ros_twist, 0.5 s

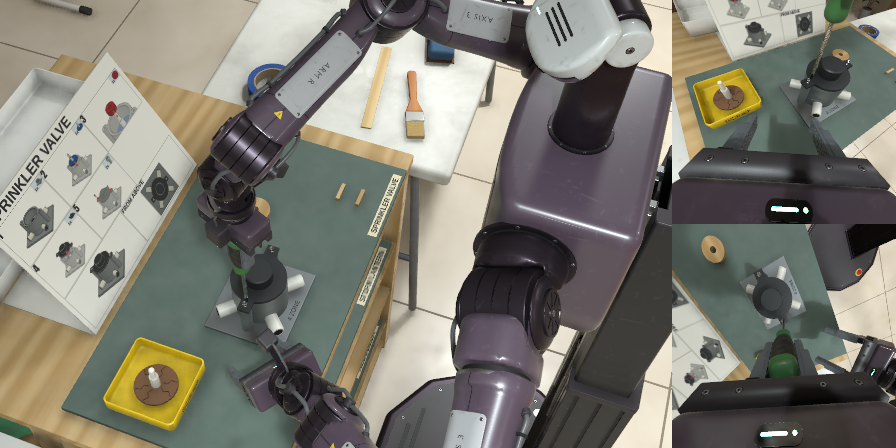R 490 116 257, 0 0 -100, -93 37 0, 29. L 423 218 130, 63 -43 -65, -57 -82 0, 76. Base. Camera 91 801 1434, 19 -55 -81, -94 -35 1

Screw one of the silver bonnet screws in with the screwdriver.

right_twist: {linear: {x: 0.000, y: 0.002, z: 0.002}, angular: {x: -0.01, y: 0.01, z: 1.95}}
right_gripper: {position: 0.000}
left_twist: {linear: {x: 0.000, y: 0.000, z: 0.000}, angular: {x: 0.00, y: 0.00, z: 0.00}}
left_gripper: {position: 0.076}
cmd_vel: {linear: {x: 0.000, y: 0.000}, angular: {z: 0.000}}
